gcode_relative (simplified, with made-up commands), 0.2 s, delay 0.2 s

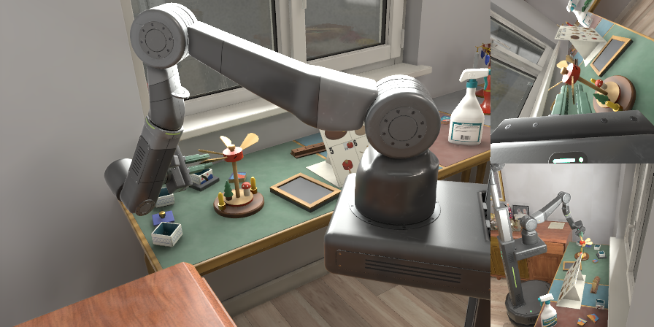R 534 -141 173, -46 -87 -18, -48 41 -77, 13. Base. Camera 30 753 645, 36 -83 -43, -93 -36 -9

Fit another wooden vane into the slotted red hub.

G91 G1 X-0.6 Y16.2 Z9.1 A1.0 B-1.1 C-1.0 S52.8
